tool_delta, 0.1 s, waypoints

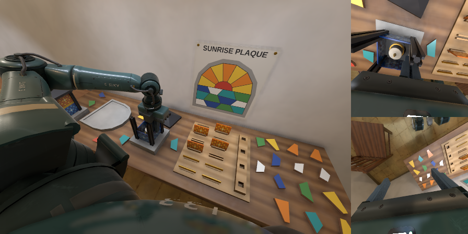R 452 127 -8, 0 100 0, -78 0 63, 110. L -84 425 390, -1 100 -1, 89 0 -45, 3. Base. Head 39 42. Camera 520, 0 67 74, 100 0 0

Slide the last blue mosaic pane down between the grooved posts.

R499500500 L501500510500500501497 B499501500 E497499
